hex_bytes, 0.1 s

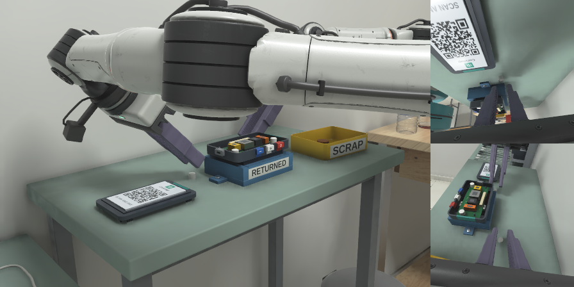R 65 217 879, -54 71 -46, -65 0 76, 22. L -49 217 729, 54 70 46, -65 0 76, 22. Base. Camera 257, -1 26 97, 100 3 0

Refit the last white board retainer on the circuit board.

800800800800800800D47800800800800800800D47800800800
